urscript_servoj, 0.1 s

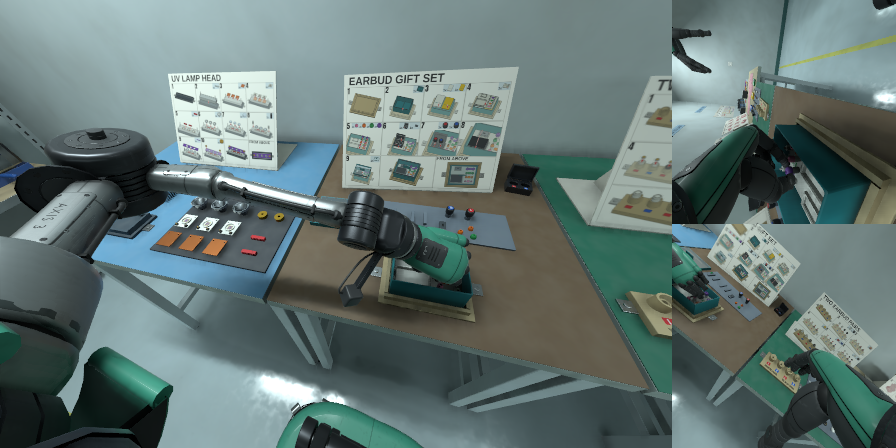R joints 92 135 -57 132 119 -67 -10, 302 -422 235, 0 0 -100, 98 21 0, 96, tips 15 -12 123, 21 106 124, 4 106 125, -13 107 122, -28 104 102. L joints 101 44 -104 126 53 -31 -16, 449 -38 51, 59 -16 -79, 23 97 -2, 2, tips 15 -34 124, 16 -59 125, 6 -44 73, -10 -40 64, -21 -39 58. Torso joints 181. Base. Camera 170 32 425, 62 30 -72, 36 -93 -8
servoj([1.6071, 2.3499, -0.9960, 2.3121, 2.0833, -1.1765, -0.1766]) # right
rq_move(0) # right
set_thumb([0.015, -0.012, 0.123]) # right
set_index([0.021, 0.106, 0.124]) # right
set_middle([0.004, 0.106, 0.125]) # right
set_ring([-0.013, 0.107, 0.122]) # right
set_little([-0.028, 0.104, 0.102]) # right
servoj([1.7557, 0.7763, -1.8079, 2.1942, 0.9308, -0.5463, -0.2829]) # left
rq_move(249) # left
set_thumb([0.015, -0.034, 0.124]) # left
set_index([0.016, -0.059, 0.125]) # left
set_middle([0.006, -0.044, 0.073]) # left
set_ring([-0.010, -0.040, 0.064]) # left
set_little([-0.021, -0.039, 0.058]) # left
set_torso([0.181])
set_base([0.000, 0.000, 0.0000])

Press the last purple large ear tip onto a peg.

servoj([1.7556, 0.7779, -1.8085, 2.1951, 0.9307, -0.5457, -0.2836]) # left
rq_move(255) # left
set_thumb([0.015, -0.036, 0.124]) # left
set_index([0.016, -0.058, 0.125]) # left
